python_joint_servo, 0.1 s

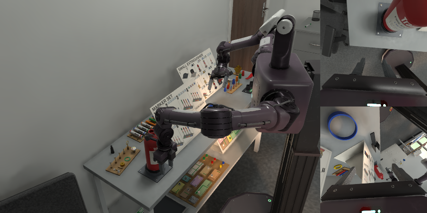R joints 64 106 -89 87 -70 63 27, 289 -473 187, 20 80 -57, -74 51 45, 108. L joints 111 37 -127 95 -65 15 115, 512 219 151, -1 0 -100, -50 -87 0, 50. Torso joints 726. Base. Camera 332 1135 1084, 17 -82 -54, -99 -16 -7
right.servo_j([1.110, 1.847, -1.551, 1.525, -1.227, 1.102, 0.480])
right.gripper.move(0.108)
left.servo_j([1.938, 0.653, -2.213, 1.654, -1.137, 0.258, 2.014])
left.gripper.move(0.050)
torso.move(0.726)
base.move(0.000, 0.000, 0.000)

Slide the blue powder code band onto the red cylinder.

right.servo_j([1.021, 1.789, -1.550, 1.415, -1.226, 1.147, 0.787])
left.servo_j([1.939, 0.654, -2.213, 1.655, -1.138, 0.259, 2.014])
